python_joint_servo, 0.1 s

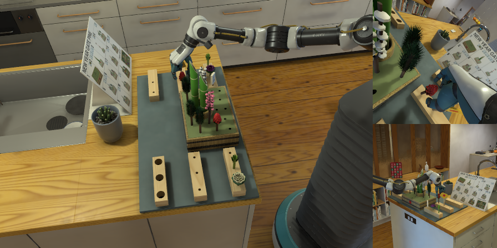R joints 35 58 56 62 -71 -27, 467 -675 129, 0 0 -100, 100 -5 0, 30, tips 15 16 124, 15 78 125, 6 44 74, -10 40 66, -22 38 59. Torso joints 448. Base. Camera 994 332 1054, -31 -60 -74, -85 52 -6
arm.servo_j([0.618, 1.015, 0.985, 1.079, -1.238, -0.474])
arm.gripper.move(0.030)
arm.move_thumb(0.015, 0.016, 0.124)
arm.move_index(0.015, 0.078, 0.125)
arm.move_middle(0.006, 0.044, 0.074)
arm.move_ring(-0.010, 0.040, 0.066)
arm.move_little(-0.022, 0.038, 0.059)
torso.move(0.448)
base.move(0.000, 0.000, 0.000)

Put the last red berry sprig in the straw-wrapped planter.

arm.servo_j([0.609, 1.004, 0.967, 1.078, -1.217, -0.489])
arm.move_thumb(0.016, 0.015, 0.124)
arm.move_middle(0.007, 0.043, 0.074)
arm.move_ring(-0.010, 0.040, 0.065)
arm.move_little(-0.021, 0.038, 0.059)
